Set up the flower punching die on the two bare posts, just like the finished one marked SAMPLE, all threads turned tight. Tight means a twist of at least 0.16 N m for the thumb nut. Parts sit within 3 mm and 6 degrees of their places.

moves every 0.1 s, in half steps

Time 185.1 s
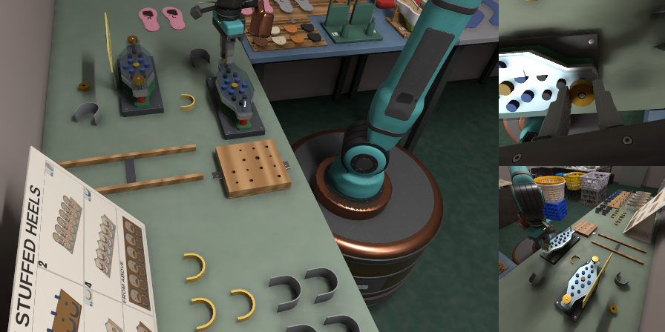C546 R498665510500600500469500595027

R503498500500594500500
R503498500500552500500
hold
hold
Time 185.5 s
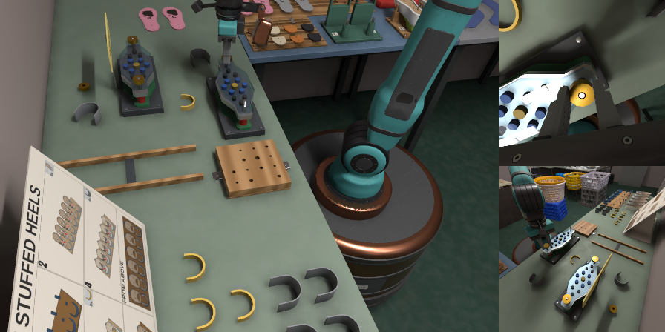C546 R498665510500600500500500600027

hold
hold
R503498500500500500510
R503498500500500500508
hold
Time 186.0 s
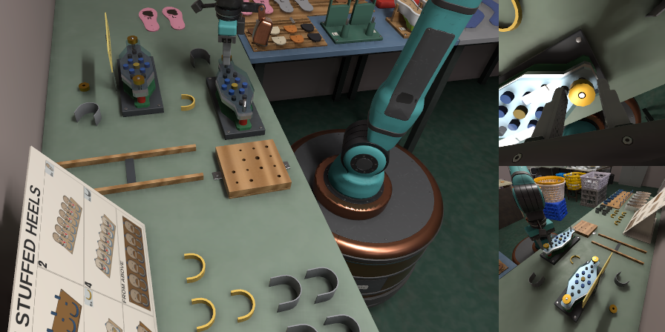C546 R498665510500600500500500600035

hold
R501496502500476500500
R503496500500434500500
R503498500500396500500
